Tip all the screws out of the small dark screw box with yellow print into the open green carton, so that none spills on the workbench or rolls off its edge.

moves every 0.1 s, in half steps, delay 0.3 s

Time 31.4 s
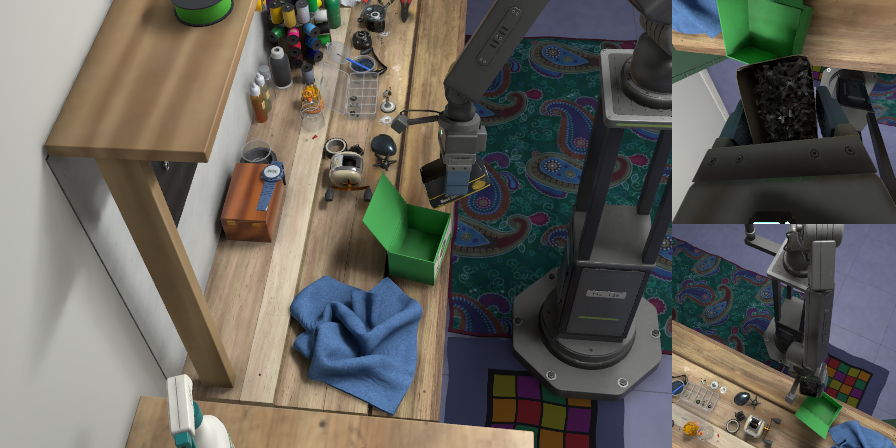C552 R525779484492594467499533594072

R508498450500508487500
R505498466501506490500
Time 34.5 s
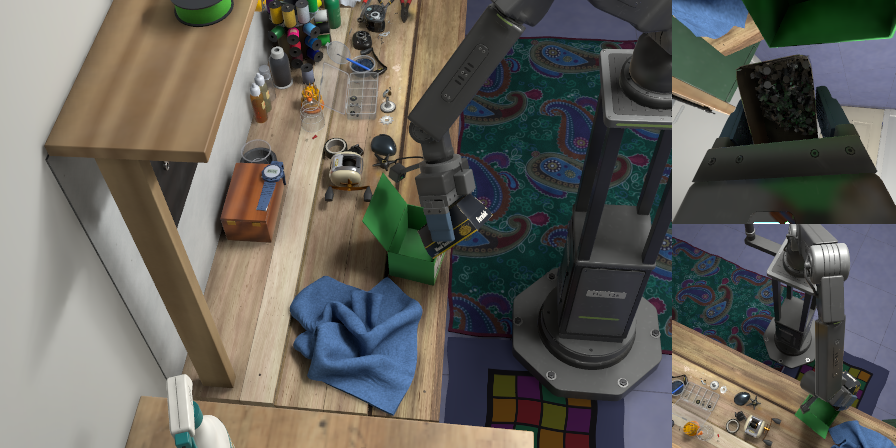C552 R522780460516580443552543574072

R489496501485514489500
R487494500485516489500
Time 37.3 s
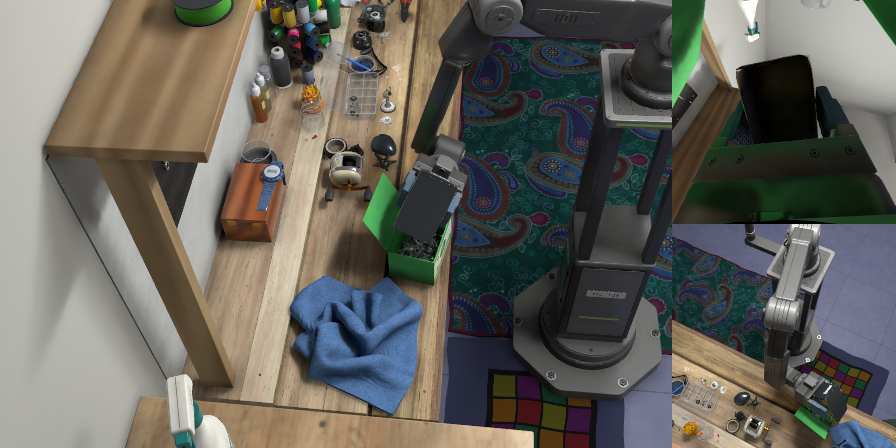C552 R510771467470468410586530460071

R500496500
hold
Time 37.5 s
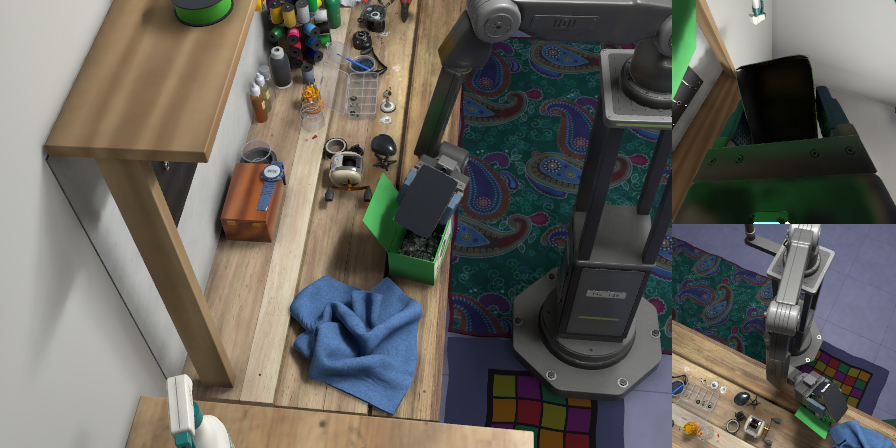C552 R510769468467456417584525453071

hold
R500498500511500504500
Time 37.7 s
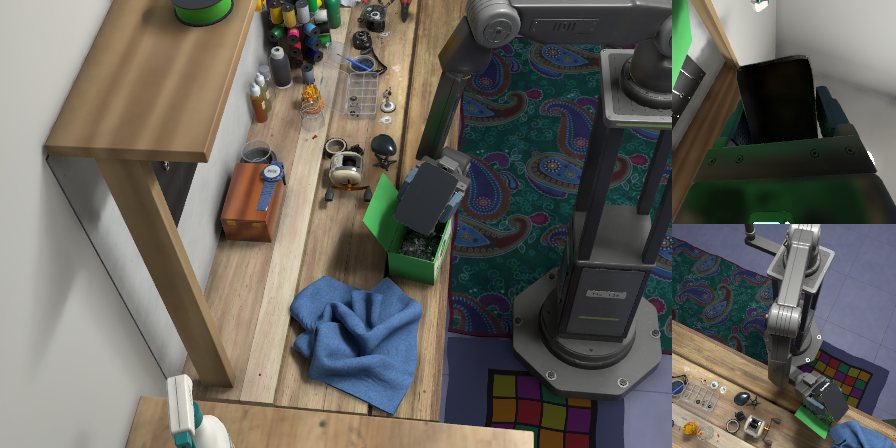C552 R510769468466453419584524451071

R501496498523500507500
R500496500534500511500
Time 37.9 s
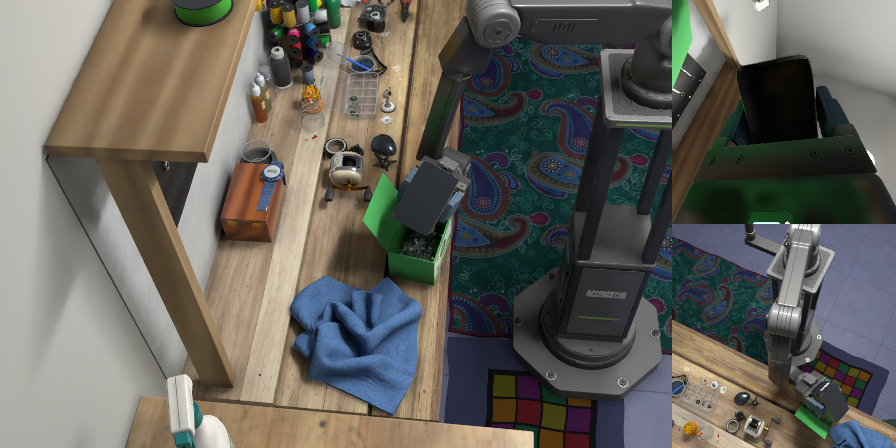C552 R510769468466453419584524451071

R501498503544500514500
R502498507551502517500
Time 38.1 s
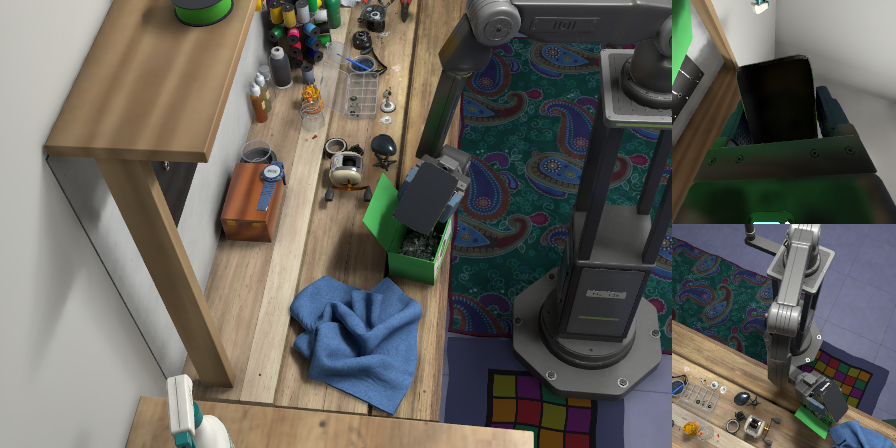C552 R510768468467456416583528452071

R503496511555502518500
R503498516555500518500
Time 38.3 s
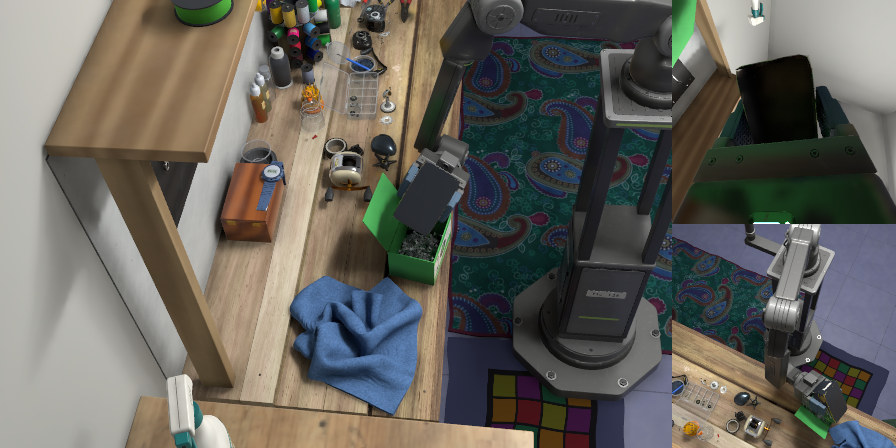C552 R510768468468467411582538457071

R505500523555500518500
R507500532555502518500
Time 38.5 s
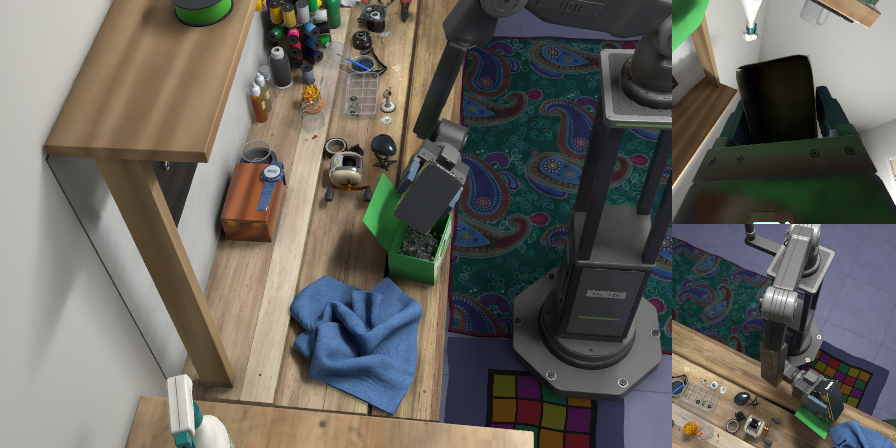C552 R511768469469482407579550464071

R508500540555502518500
R510504554555502518500
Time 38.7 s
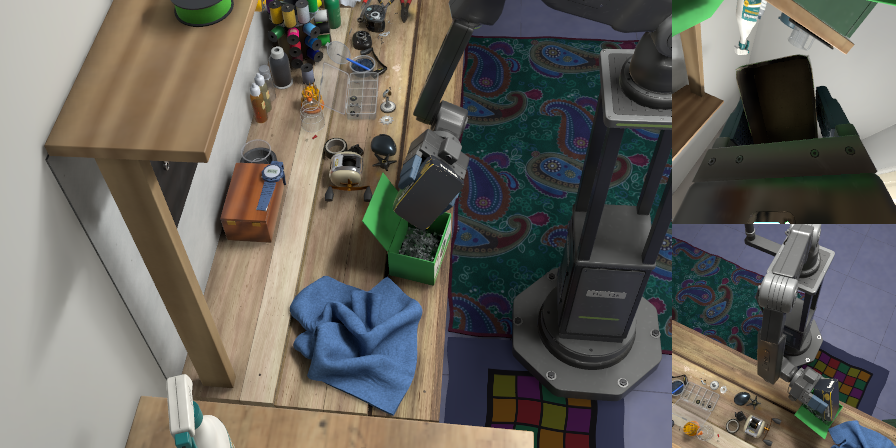C552 R511768471470500405575562476071

R513506565555504518500
R515508576555504518500
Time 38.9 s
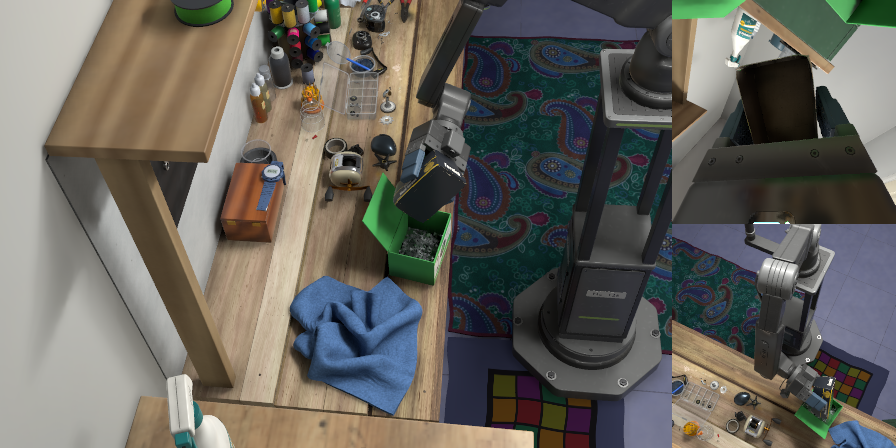C552 R512768476468521408569572493071

R516510587557504518500
R517512598557504518500
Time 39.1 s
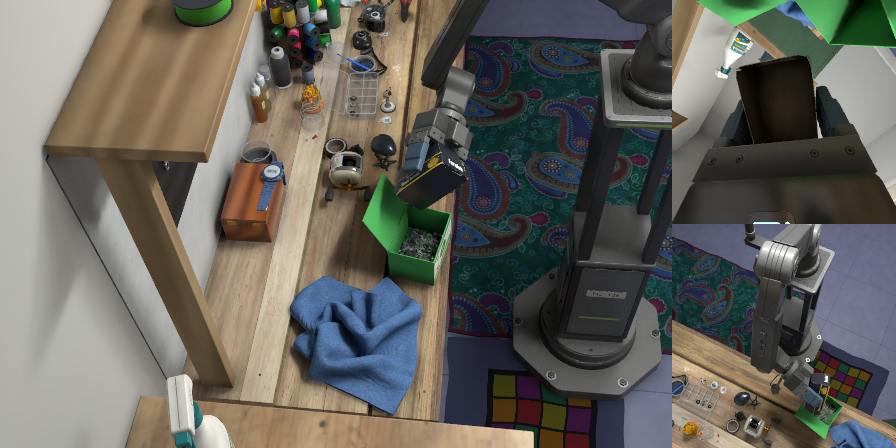C552 R513769483465537414564576507071

R516516608555504518500
R516520619555504520500
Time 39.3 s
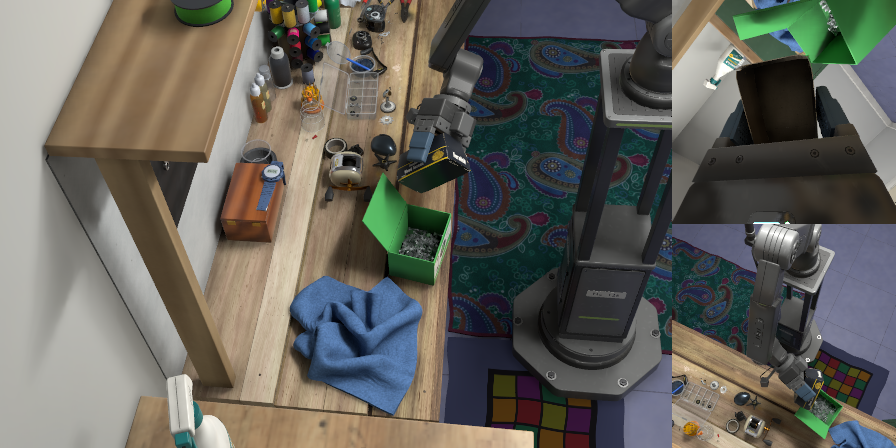C552 R515770489462548421561577518071

R516524625555504518500
R515530629555504518500
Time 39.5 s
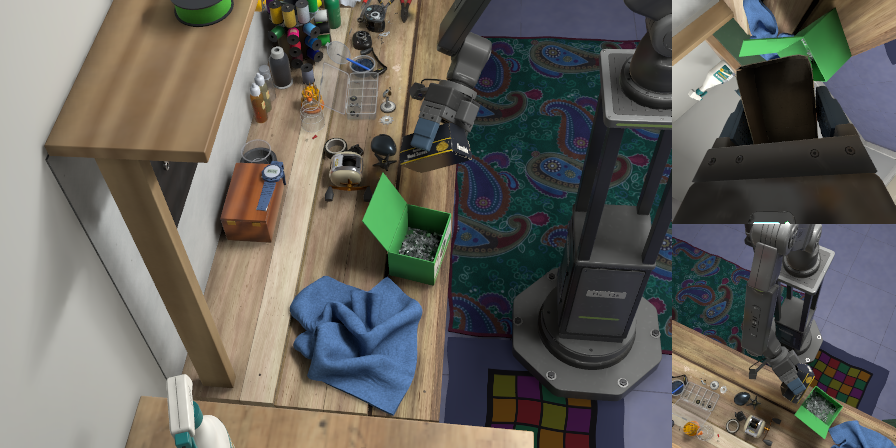C552 R517772503456563436555575537071

R515534631554502515500
R514536626551500512500
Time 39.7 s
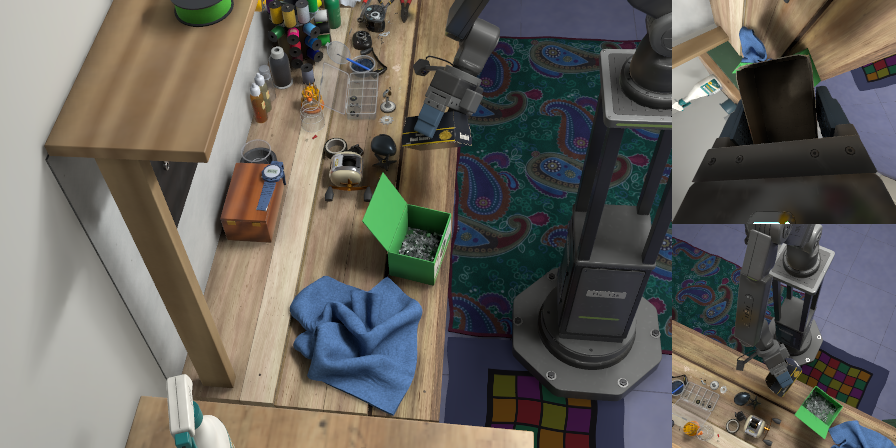C552 R519774516451571450550570551071

R512536619548500509500
R510538606544498506500
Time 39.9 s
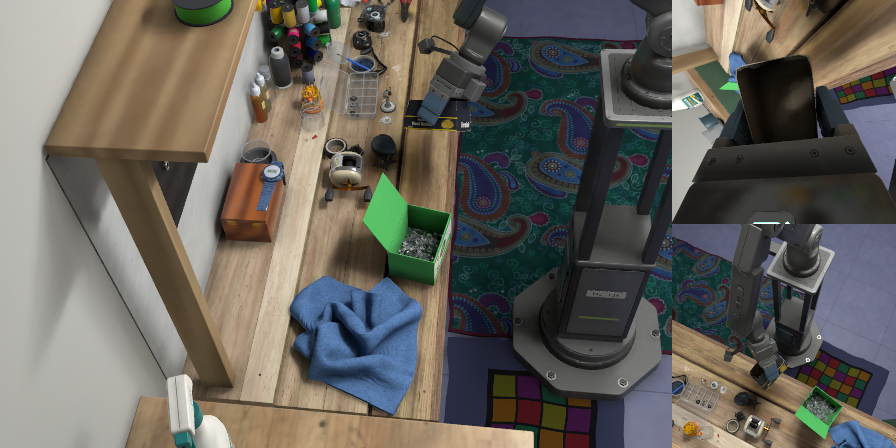C552 R520777526447576461547564561071

R510540594541496503500
R507542582538496500500
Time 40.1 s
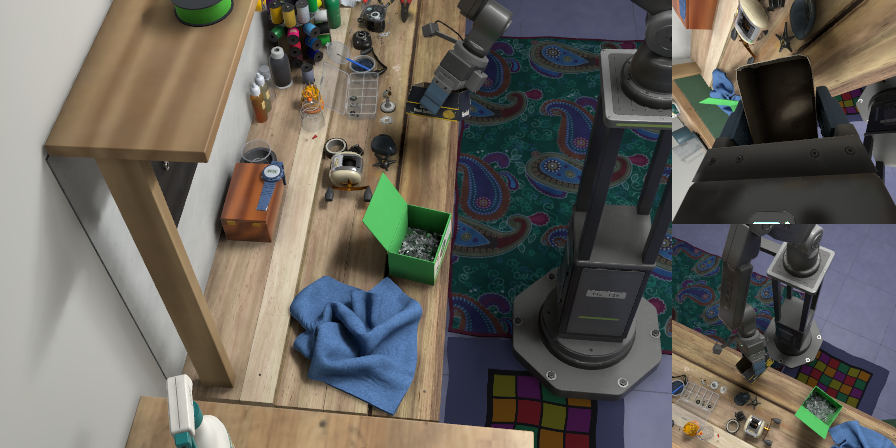C552 R521781539444579475544554572071

R506544571534494498500
R502546558532492493500
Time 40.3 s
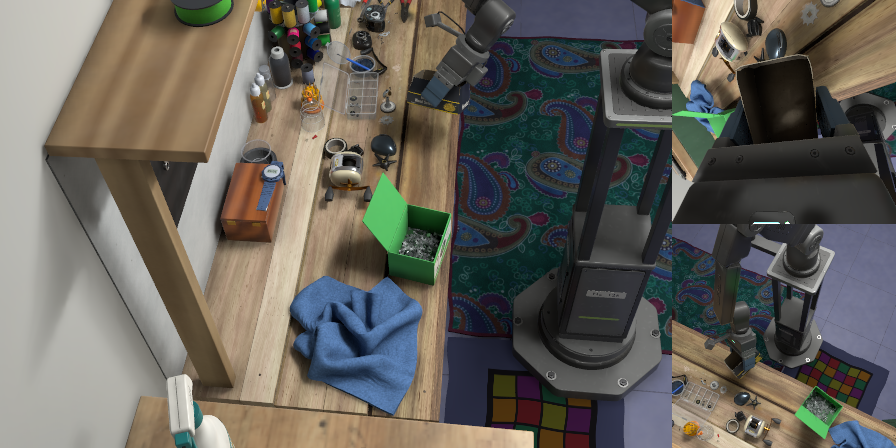C552 R522786552443581490542540581071

R500548546529492488500
R500550532526492485500
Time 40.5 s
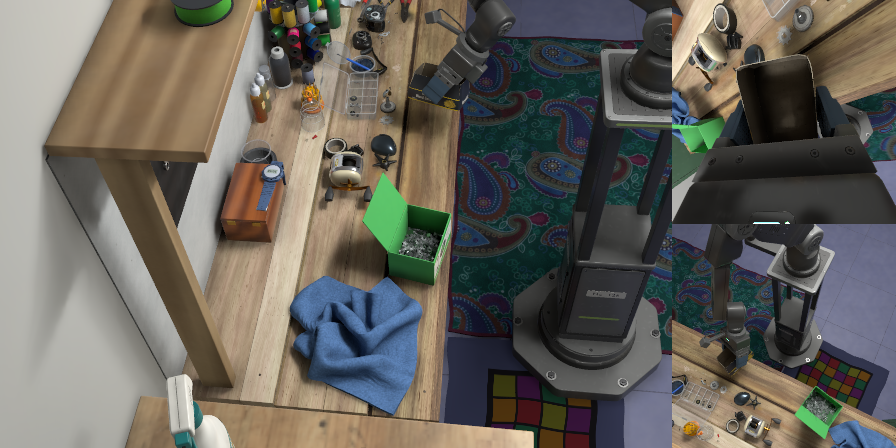C552 R523789558443582497542531585071

R502552520521492486500
R501548511514494490500
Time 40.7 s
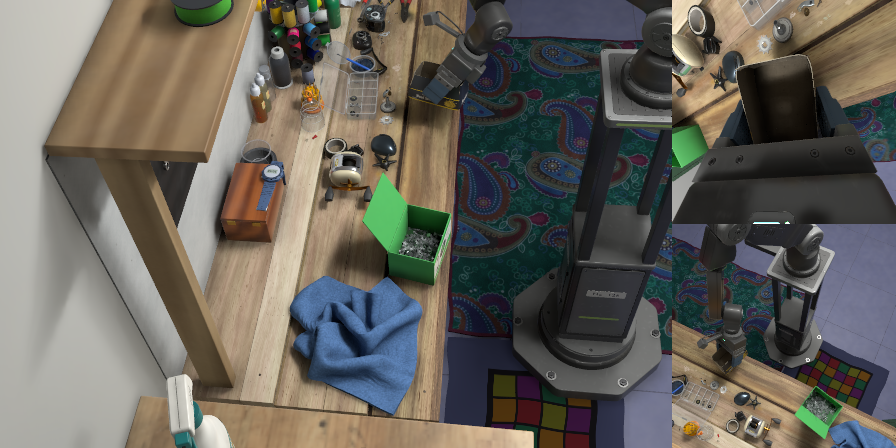C552 R523794563446584505540520589071

R501542504506496494500
R502532501502498494500
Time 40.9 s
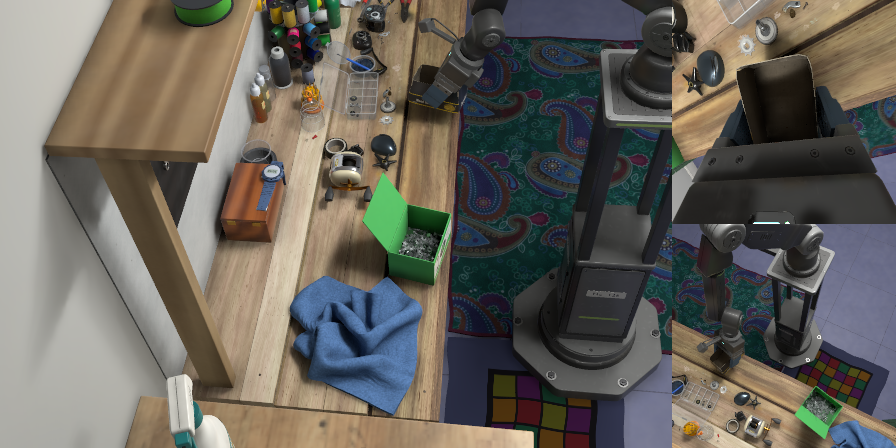C552 R523801567451587512538509592071

R501522498501500496523
R501512498
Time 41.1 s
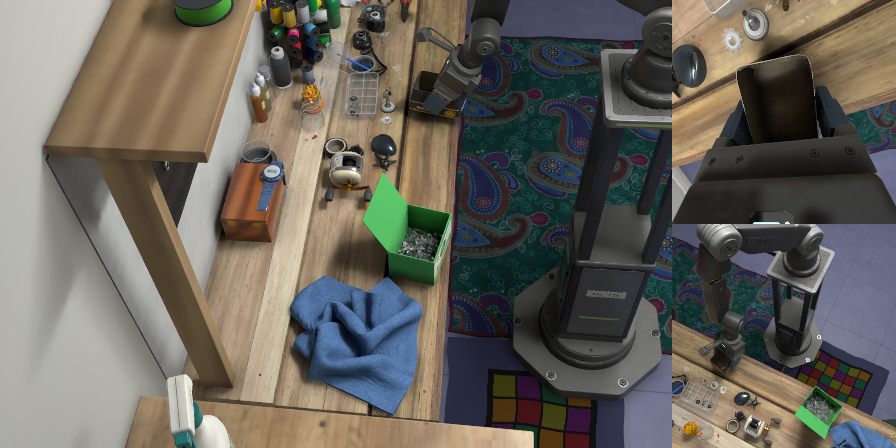C552 R523805567453587513537505593071

R500504500
hold
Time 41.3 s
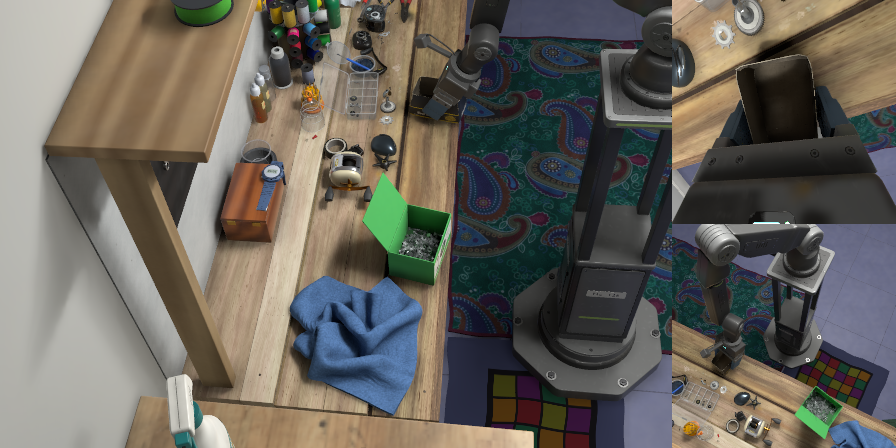C552 R523808567455588514536504593071

hold
hold
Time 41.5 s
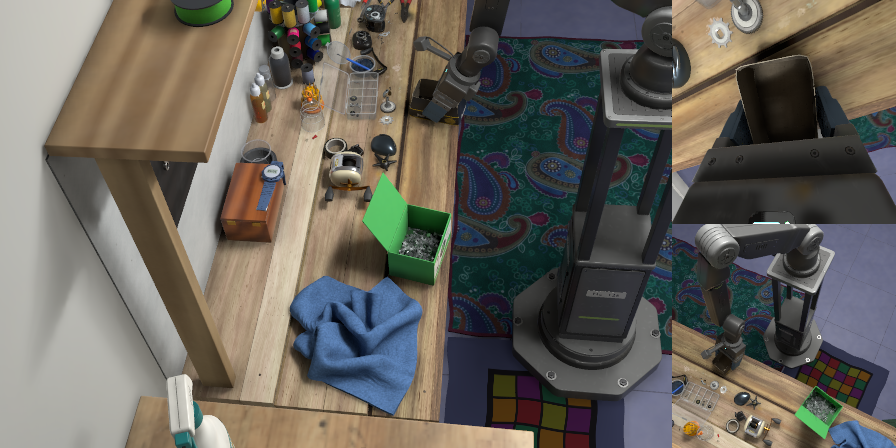C552 R523809567455588514537504593076

hold
hold
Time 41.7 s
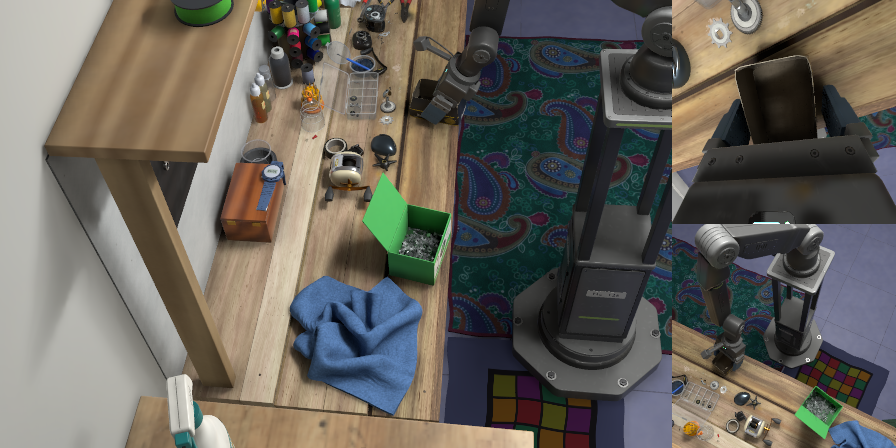C552 R523809567455588514537504593090

R508486496499500502500
R514470494
R521454492501500504500
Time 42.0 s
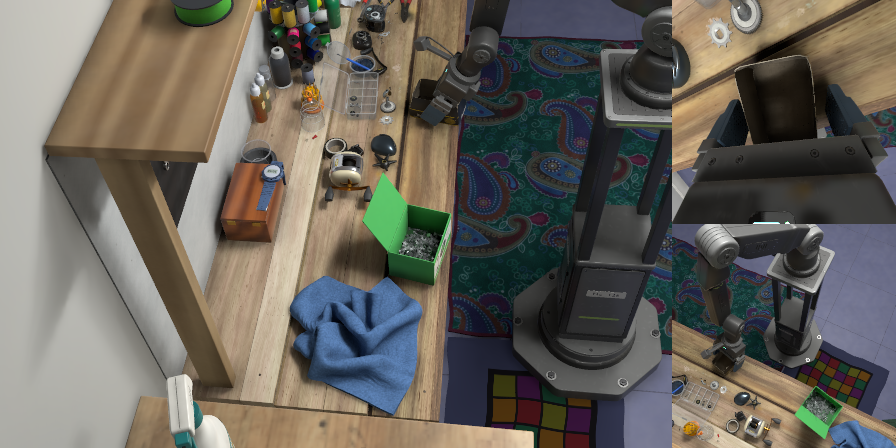C552 R523809567455588514537504593094

R528444490500500506500
R535436488500500506500
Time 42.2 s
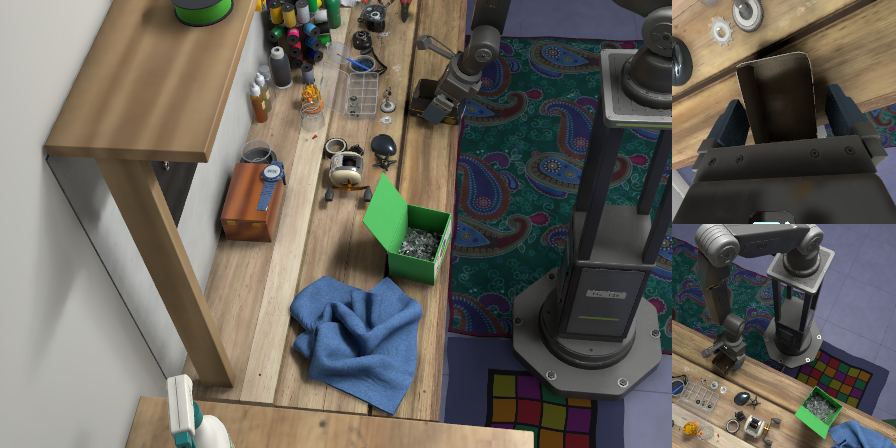C552 R524807567454588514537504593094

R542432486500500506500
R545436485500500506500
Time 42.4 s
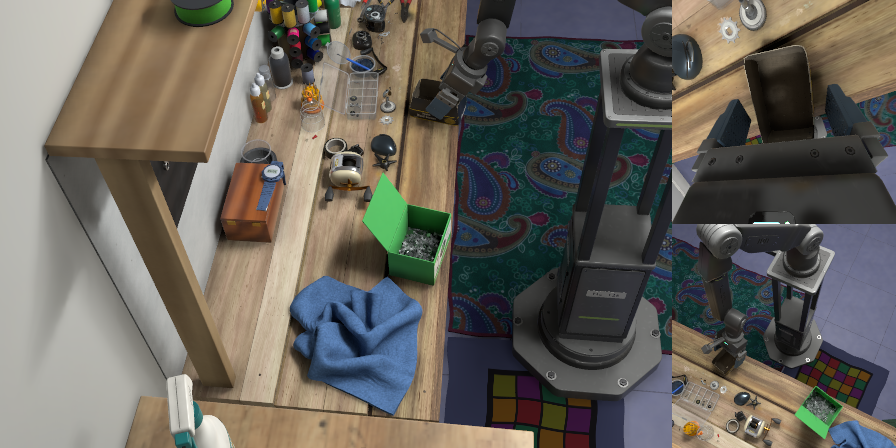C552 R527802566453587514536505593094

R543442484500500506500
R536454486501500504500
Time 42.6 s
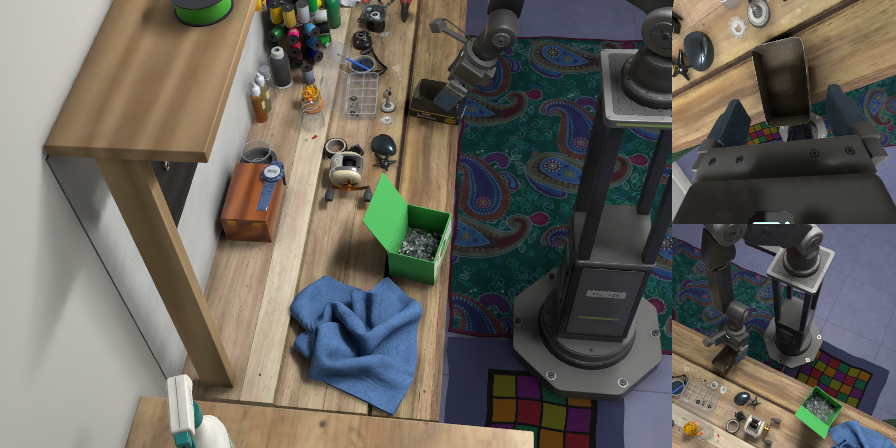C552 R532793564450586514536506593094

R529466488499500504500
R517482493499500502500
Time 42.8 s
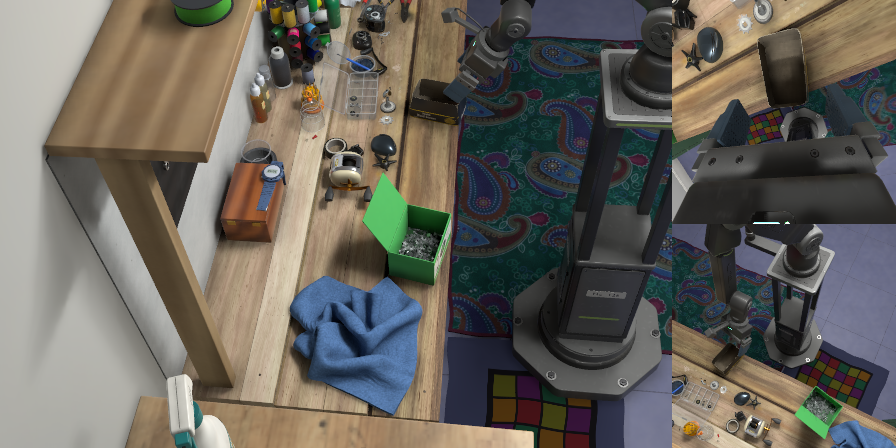C552 R537787563448584514536507593094

hold
hold
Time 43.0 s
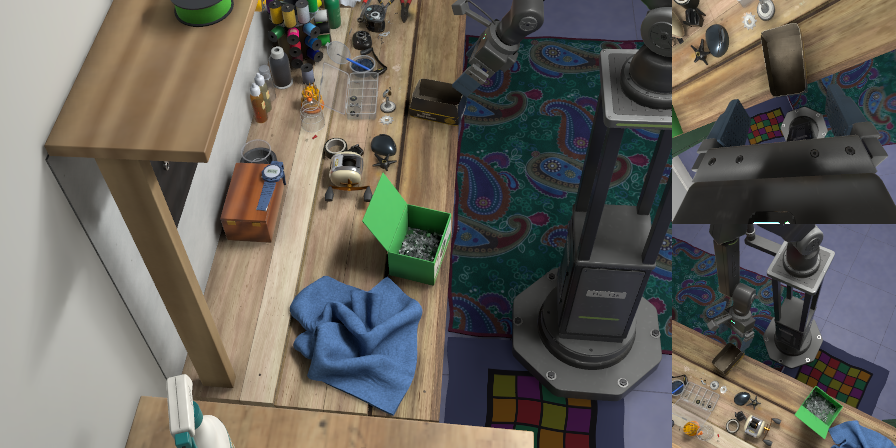C552 R539784562447584514536507593094

hold
hold
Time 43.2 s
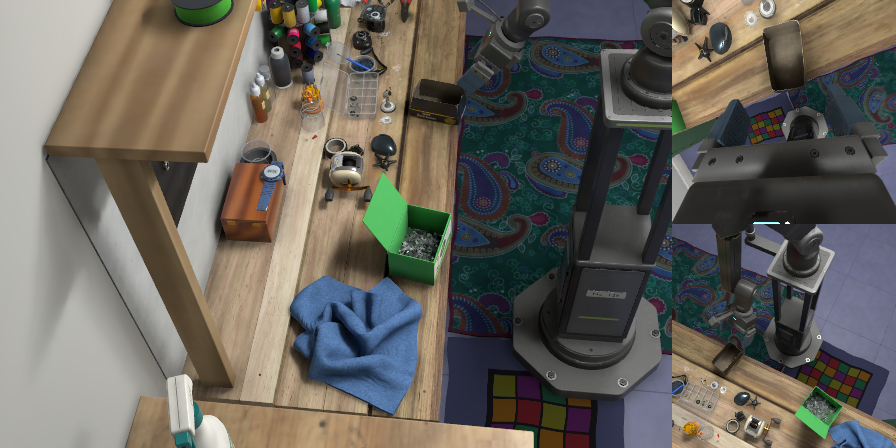C552 R541782561447584514536507593094

hold
hold
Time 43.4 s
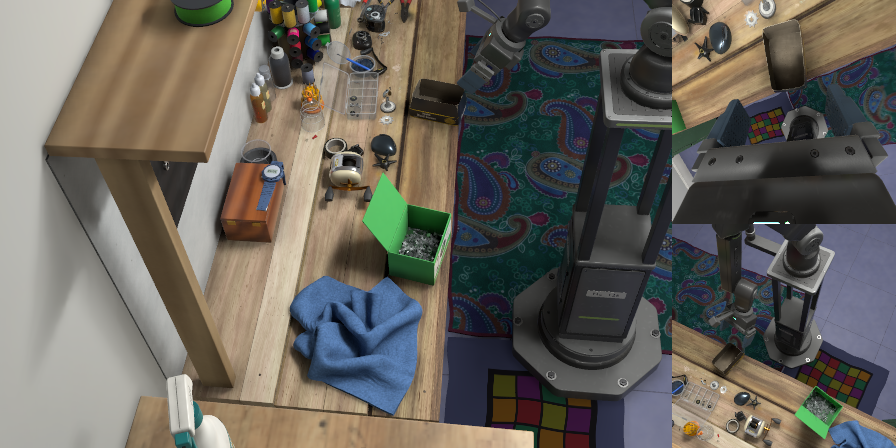C552 R541782561447584514536507593094

hold
hold
